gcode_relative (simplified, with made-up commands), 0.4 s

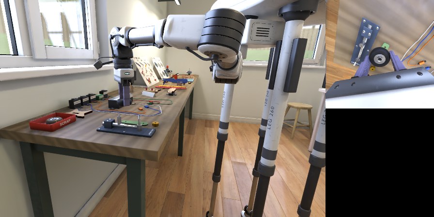R 651 -14 95, -1 0 -100, 21 -98 -1, 54. Base. Camera 673 672 252, -23 -94 -26, -97 24 2

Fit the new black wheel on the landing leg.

G91 G1 X-31.8 Y63.9 Z-0.1 A-0.2 B0.2 C-28.6 S44.3
